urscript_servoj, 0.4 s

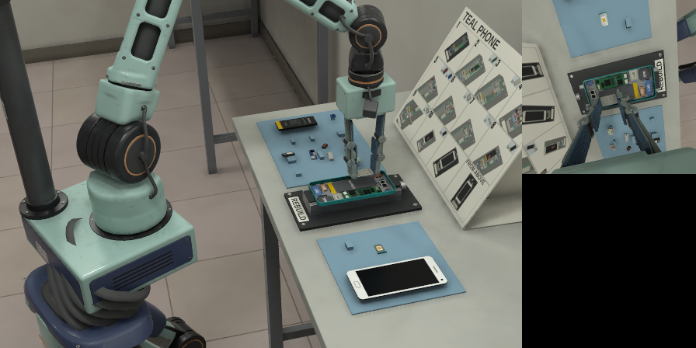R joints -15 25 -44 108 22 54 73, 456 -158 74, 1 0 -100, -92 38 -1, 33. Torso joints 303. Base. Camera -418 -1050 862, 48 69 -54, 80 -60 -5
servoj([-0.2562, 0.4432, -0.7640, 1.8861, 0.3849, 0.9511, 1.2773])
rq_move(194)
set_torso([0.303])
set_base([0.000, 0.000, 0.0000])

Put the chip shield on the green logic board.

servoj([-0.2004, 0.4460, -0.7748, 1.9178, 0.3947, 0.9232, 1.2300])
rq_move(200)
